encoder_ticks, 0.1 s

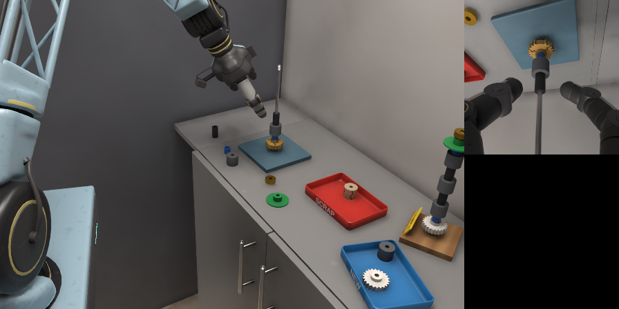R joints -73 39 -20 96 -24 32 -12, 564 604 962, 50 1 -87, -1 100 1, 43, tips 0 -35 176, 30 125 157, 0 32 178, -30 125 157. Torso joints 480. Camera 276 -498 1514, 17 83 -53, 98 -20 1
1220,2495,1822,3138,1772,2416,1907,43,0,-35,176,30,125,157,0,32,178,-30,125,157,480

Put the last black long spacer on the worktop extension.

1223,2498,1823,3135,1773,2414,1905,43,0,-33,176,30,125,157,0,30,178,-30,125,157,480
